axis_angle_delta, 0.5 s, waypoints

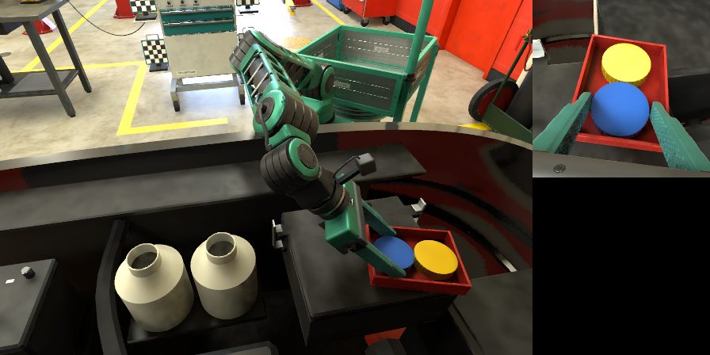R 859 400 976, -34 63 -70, 88 47 -1, 79. Camera 1272 414 1469, -61 -44 -66, -57 82 -2

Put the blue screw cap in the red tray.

position: 0.1 -0.3 4.5; rotation: 0.76 0.63 -0.19 0.3
